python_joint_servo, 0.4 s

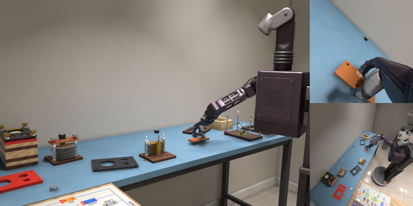R joints 89 57 -119 100 40 -50 86, 535 -283 29, 0 0 -100, 96 -27 0, 41, tips 13 12 104, 20 66 105, 5 66 105, -8 33 50, -17 31 48. Torso joints 646. Base. Camera -227 1073 455, 62 -77 -15, -78 -63 1
arm.servo_j([1.550, 0.996, -2.077, 1.749, 0.699, -0.864, 1.504])
arm.gripper.move(0.041)
arm.move_thumb(0.013, 0.012, 0.104)
arm.move_index(0.020, 0.066, 0.105)
arm.move_middle(0.005, 0.066, 0.105)
arm.move_ring(-0.008, 0.033, 0.050)
arm.move_little(-0.017, 0.031, 0.048)
torso.move(0.646)
base.move(0.000, 0.000, 0.000)

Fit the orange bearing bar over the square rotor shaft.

arm.servo_j([1.632, 0.822, -2.010, 1.753, 0.833, -1.035, 1.524])
arm.gripper.move(0.027)
arm.move_thumb(0.014, 0.026, 0.102)
arm.move_index(0.020, 0.058, 0.104)
arm.move_middle(0.005, 0.061, 0.104)
arm.move_ring(-0.008, 0.034, 0.050)
arm.move_little(-0.017, 0.032, 0.047)
